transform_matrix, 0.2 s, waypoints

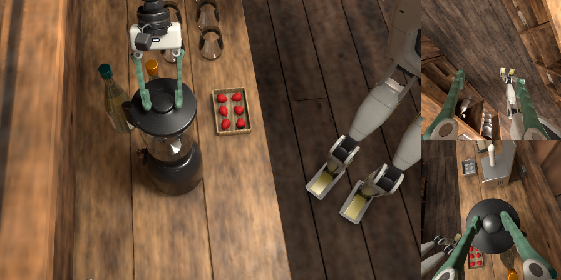R 680 -451 414, 42 39 -82, 68 -74 -1, 50. L 471 440 433, 0 0 -100, 0 -100 0, 124. Camera 983 -73 1204, -34 -27 -90, -63 78 0
right matrix: 0.603 0.677 0.422 0.680 0.550 -0.736 0.394 -0.451 0.578 -0.006 -0.816 0.414; gripper: 0.050
left matrix: 1.000 0.000 0.000 0.471 0.000 -1.000 0.000 0.440 0.000 0.000 -1.000 0.433; gripper: 0.124

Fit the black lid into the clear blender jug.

right matrix: 0.603 0.675 0.424 0.680 0.550 -0.737 0.391 -0.456 0.577 -0.003 -0.817 0.412; gripper: 0.040
